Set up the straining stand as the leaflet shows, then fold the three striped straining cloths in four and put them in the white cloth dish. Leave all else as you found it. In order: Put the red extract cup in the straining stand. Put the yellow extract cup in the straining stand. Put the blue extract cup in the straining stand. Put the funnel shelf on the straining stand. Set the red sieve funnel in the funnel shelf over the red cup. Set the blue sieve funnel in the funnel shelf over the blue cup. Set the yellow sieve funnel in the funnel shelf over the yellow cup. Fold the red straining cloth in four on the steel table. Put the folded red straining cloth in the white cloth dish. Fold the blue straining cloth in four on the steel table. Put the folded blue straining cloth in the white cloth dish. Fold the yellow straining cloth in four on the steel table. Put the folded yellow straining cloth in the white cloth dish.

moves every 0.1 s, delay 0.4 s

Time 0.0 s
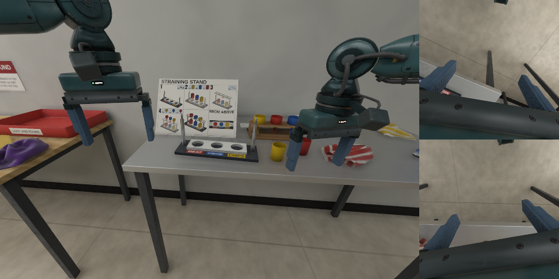C527 R562556326499600501401499484110e613499270 L456539324500600500401500484110e406498270 E491527

hold
E490500
E465502
E432503
E403505
E387506
E390506
E411504
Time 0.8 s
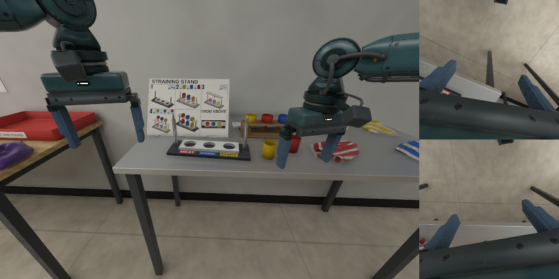C527 R554555331499600501403499476110e609499279 L448539320500600500403500475110e403497262 E486527

E444503
hold
hold
hold
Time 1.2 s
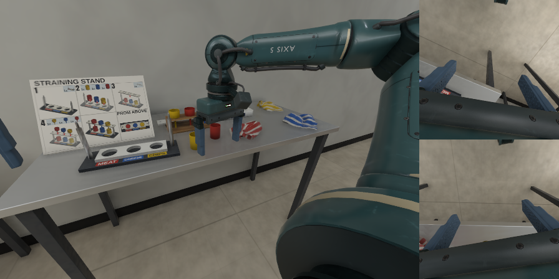C528 R503555343499600500424499435110e575499322 L413539286500600500424500435110e399497214 E459528

hold
hold
hold
hold
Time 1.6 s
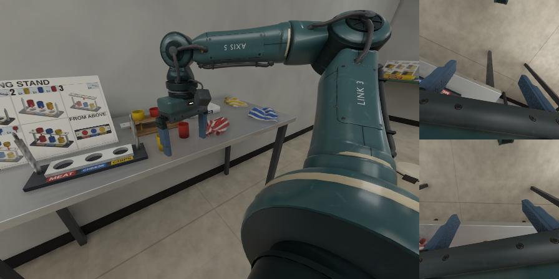C529 R487555342499600500434499425110e561499331 L406538273500600500434500425110e402497199 E451529

R500497500e500497500 L500497500e500497500
R500491500e500491500 L500491500e500491500
R500484500e500484500 L500484500e500484500
R500479500e500480500 L500479500e500480500
R500475500e500478499 L500475500e501478501
R500475500e500478499 L500475500e501478501
R500478500e500479500 L500478500e500479500
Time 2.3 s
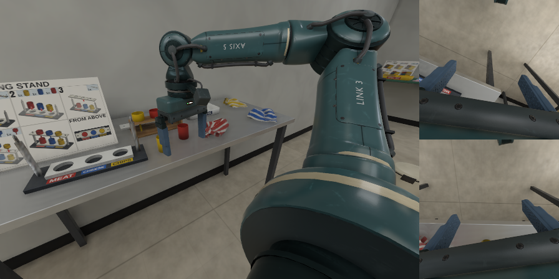C529 R486554342499600500434499425110e561500331 L406538273500600500434500425110e402498199 E451529

R500479500e500479500 L500479500e500479500
R500480500e500479500 L500480500e500479500
R500480500e500480500 L500480500e500480500
R500480500e500480500 L500480500e500480500
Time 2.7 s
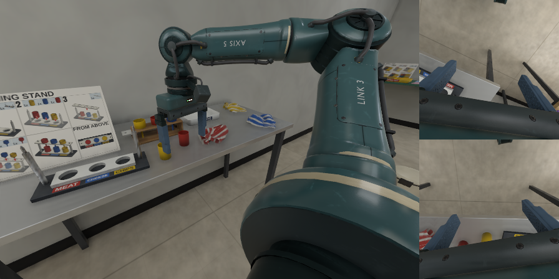C529 R486553342499600500434499425110e561499331 L406537273500600500434500425110e402498199 E451529

R500481500e500480500 L500481500e500480500
R500481500e500480500 L500481500e500481500
R500481500e500480500 L500480500e500480500
R500480500e500480500 L500481500e500480500
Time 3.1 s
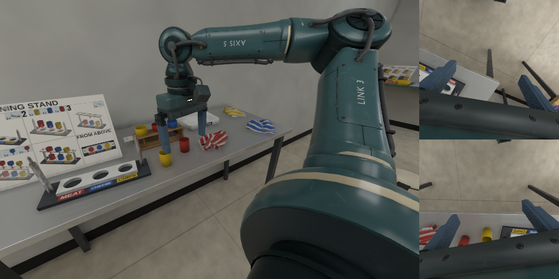C529 R486553342499600500434499425110e561499331 L406536273500600500434500425110e402497199 E451529

R500481500e500480501 L500481500e500480500
R500485500e500482501 L500485500e499481500
R500491500e500486502 L500491500e498486499
L500497500
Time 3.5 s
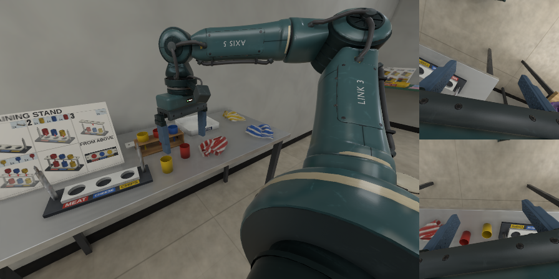C529 R486553342499600500434500425110e561499331 L406537273500600500434500425110e402497199 E451529

hold
R500499500
hold
hold
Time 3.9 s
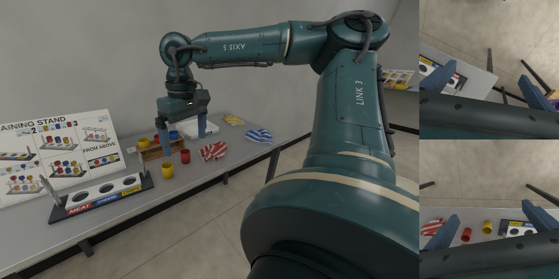C529 R486555342499600500434499425110e561499331 L406539273500600500434500425110e402497199 E451529

E505502
E524516
E555538
E587561
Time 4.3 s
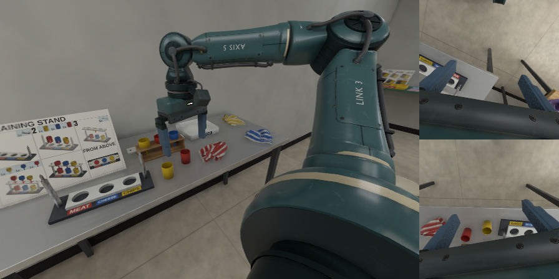C529 R486555342499600500434499425110e561499331 L406539273500600500434500425110e402497199 E451529

E608575
E610576
E593564
E560541
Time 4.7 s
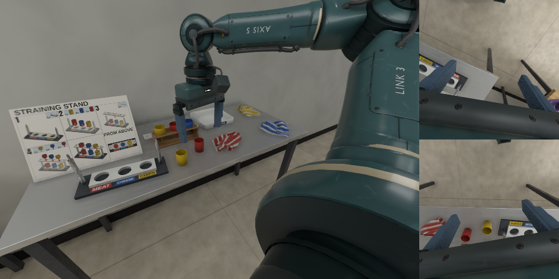C534 R502553344499600500425499434110e575497323 L413537286500600500425500434110e399495214 E459534

hold
hold
hold
hold
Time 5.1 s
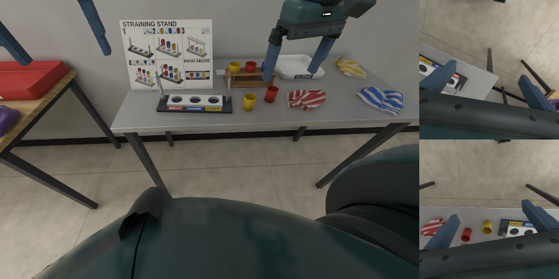C552 R552547335499600501404499473110e608491285 L446530322500600500404500473110e402489263 E485552

hold
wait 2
B505499498
B514497494
B524495490
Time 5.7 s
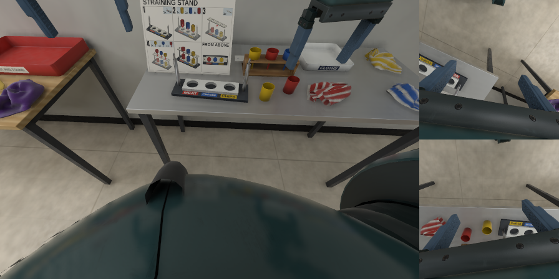C554 R558546333499600501402499480110e611490279 L452530326500600500402500479110e404488270 E489554

B534492486
B543490482
B550489479
B556487477
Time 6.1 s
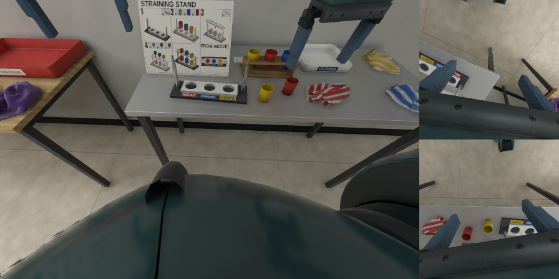C554 R558546333499600501402500480110e611490278 L452529326500600500402500480110e404488269 E489554

B561486475
B563485474
B564485473
B563485473
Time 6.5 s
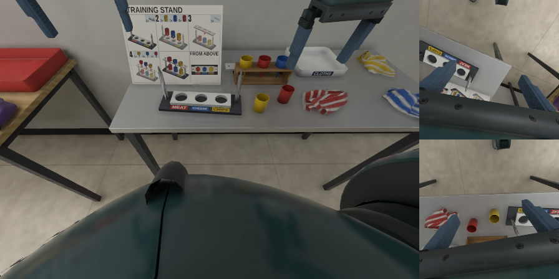C554 R558546333499600501402499480110e611490277 L452530326500600500402500480110e404488266 E489554

B560486475
B556487477
B551488479
B544489481
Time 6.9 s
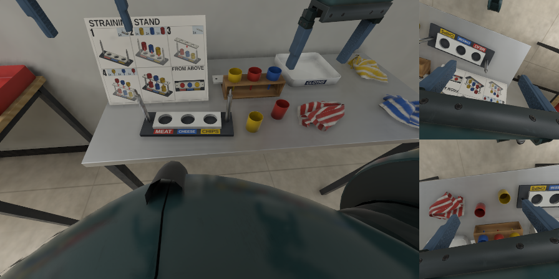C554 R558546332499600501402499480110e611490276 L452530326500600500402500479110e404488265 E489554

B536492485
B526494489
B516496493
B506499497
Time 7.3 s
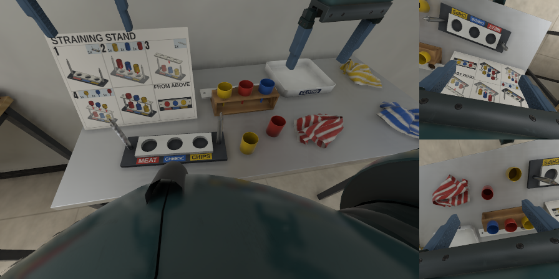C554 R558546332499600500402499480110e611490277 L452530326500600499402500479110e404488266 E489554

hold
hold
hold
hold
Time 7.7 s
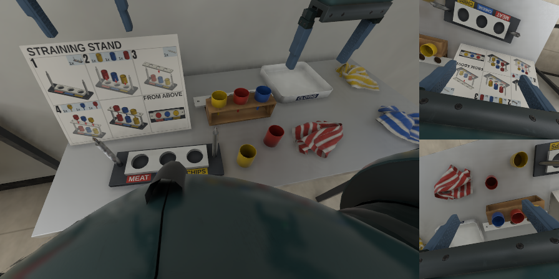C554 R558546332499600500402499480110e611490278 L452530326500600499402500480110e404488269 E489554

hold
B500498500
B500495500
B500490500
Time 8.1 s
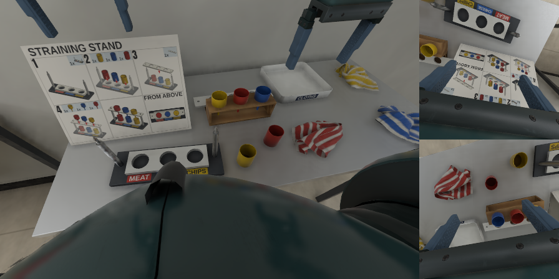C554 R558546333499600501402499480110e611490279 L452530326500600500402500480110e404488270 E489554

B500486500
B500483501
B500480501
B500476500
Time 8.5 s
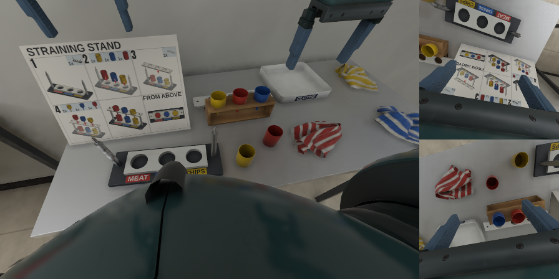C554 R558546333499600501402500480110e611490279 L452530326500600500402500480110e404488270 E489554

B500473500
B500471501
B500469501
B500467501
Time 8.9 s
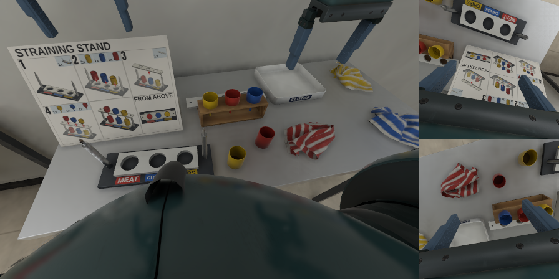C554 R558546333499600501402500480110e610490279 L452530326500600500402500480110e403488270 E489554

B500465501
B500463501
B500463500
B500463500
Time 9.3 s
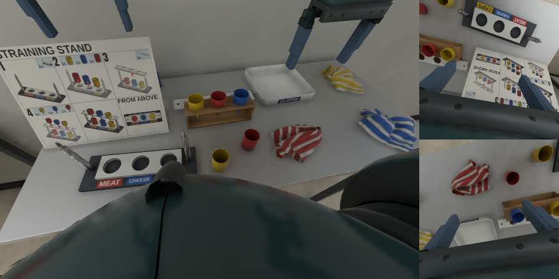C554 R558546333499600501402500480110e610490278 L452530326500600500402500480110e403488270 E489554

B500463501
B500463501
B500464501
B500466501
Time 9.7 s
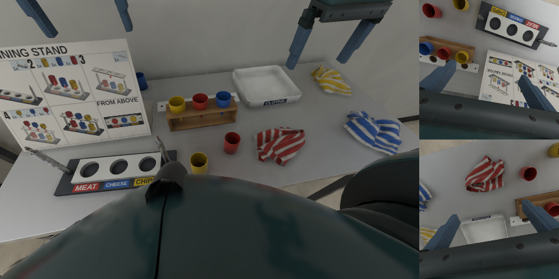C554 R558546333499600501402499480110e609490278 L452530326500600500402500479110e402488269 E489554

B500467501
B500469500
B500471500
B500473501
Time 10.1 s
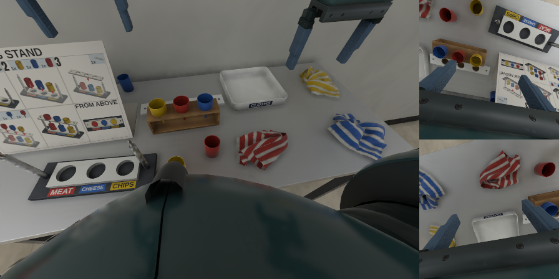C554 R558546333499600501402499480110e609490278 L452530326500600500402500479110e402488270 E489554

B500477501
B500480500
B500483500
B500487500
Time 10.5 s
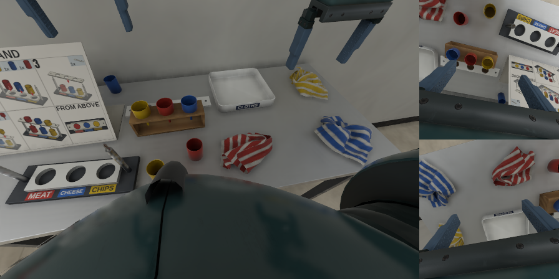C554 R558546333499600501402499480110e610490278 L452530326500600500402500479110e403488270 E489554

B500491500
B500495500
hold
hold
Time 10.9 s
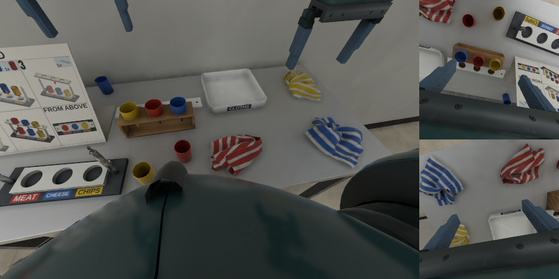C554 R558546333499600501402499480110e610490279 L452530326500600500402500479110e404488270 E489554

hold
E511493
E535477
E558461
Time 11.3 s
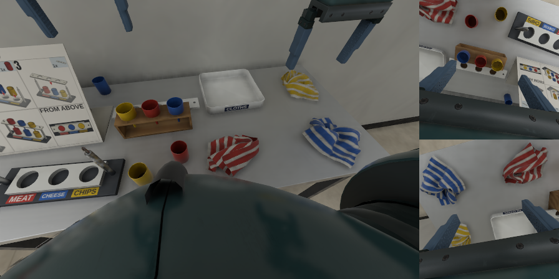C554 R558546333499600501402499480110e611490279 L452530326500600500402500479110e404488270 E489554

E566456
E551466
hold
hold
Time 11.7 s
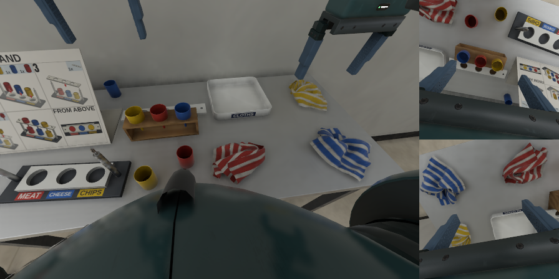C551 R566547327499600501401499488110e615491269 L460531329500600500401500488110e408489277 E493551

hold
hold
hold
hold
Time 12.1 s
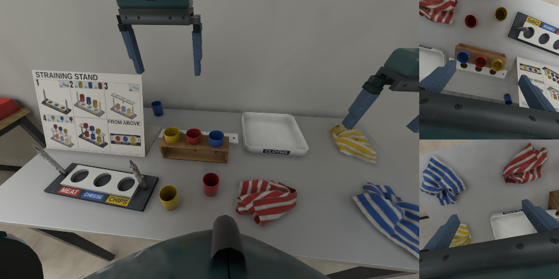C543 R585550310500600501400499509110e620493243 L481533334500600500400500509110e419492294 E505543

L502504499500498500500
L504509497500495500496
L505515495500493500500
L507519494500490500497
L509524492500487500500
L511528491500486500496
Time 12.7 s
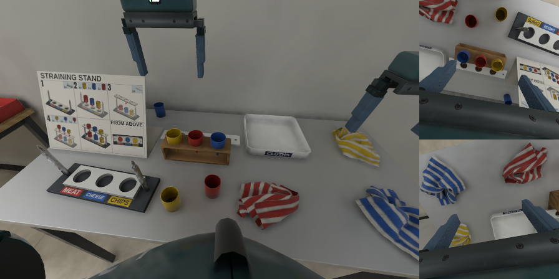C543 R585550309500600501400499509110e620494242 L482534334500600500400500508110e420492295 E506543

L512530490500485500500e505500502
L512531490500484500496e507499502
L513531490500484499500e507500503
L513531490500484499496
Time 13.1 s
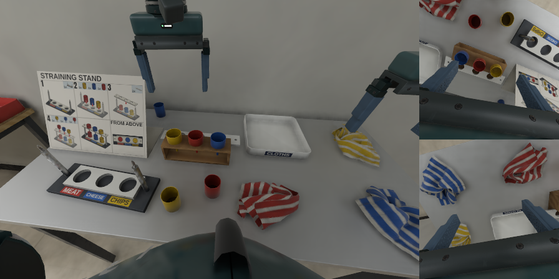C543 R585550309500600501400499509110e620494242 L485542331500600500400500493103e420493296 E506543

L512530490500484500500
L512530490500484500496
L512531490500484500500
L512531490500484500496
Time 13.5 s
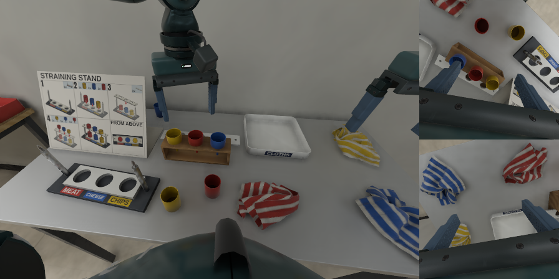C543 R585550309500600501400499509110e620494242 L491556327500600500405500469095e423493297 E506543

L512530490500484499500e517500505
L511528490500485499500
L510525491500486500500
L509523493500488500496
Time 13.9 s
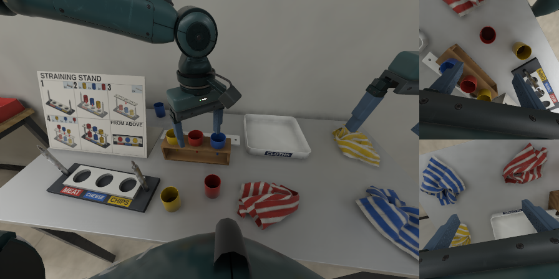C543 R585550309500600501400499509110e620493242 L496570323500600500415500447087e428494300 E506543

L507519495500490500500
L506515495500492500500
L505512496500494500500
L503508497500496500500
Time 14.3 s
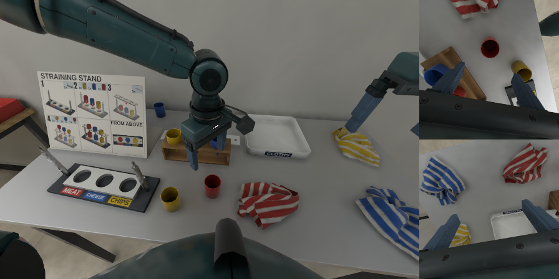C543 R585550309500600501400500509110e620494242 L501583318500600500430500428083e436495302 E506543

L502504498
hold
hold
hold
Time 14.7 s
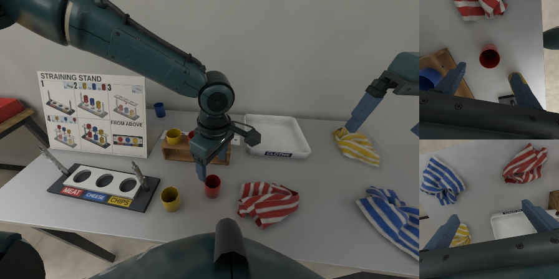C543 R585550309500600501400499509110e620494242 L504590316500600500440500420079e441496304 E506543

L499505501
L499511500500499500497
L500518500e507505503
L500523500e510508505
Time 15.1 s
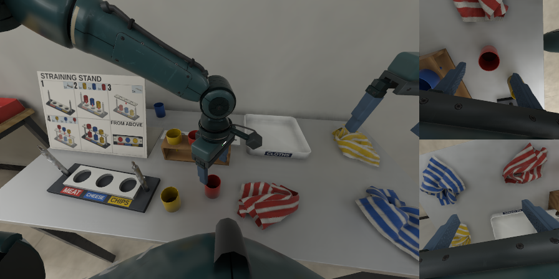C543 R585550309500600501400499509110e620494242 L505591316500600500441500419079e442496304 E506543

L500526500e510510507
L500527500
L500523500
L500519500
